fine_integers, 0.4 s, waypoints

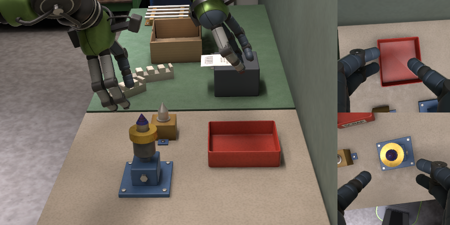R 530 67 193, 27 14 -95, 26 -96 -7, 61, tips 0 -40 146, 12 38 147, -12 38 147. L 676 281 185, 50 5 -86, 18 -98 5, 37, tips 0 28 145, 12 -27 146, -12 -27 146. Camera 998 -705 598, -39 80 -45, 91 42 -5
53047,6736,19250,-29820,-3789,-4320,6141,0,-4014,14564,1151,3838,14685,-1151,3838,14685,67634,28094,18517,-30162,-2935,-8212,3737,0,2775,14519,1152,-2672,14639,-1151,-2672,14639

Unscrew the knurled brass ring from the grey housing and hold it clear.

55317,8176,14092,-32018,-455,-453,6161,0,-4015,14478,1151,3875,14688,-1151,3875,14688,67657,28122,18491,-30165,-2933,-8212,3748,0,2854,14509,1151,-2675,14628,-1152,-2676,14628
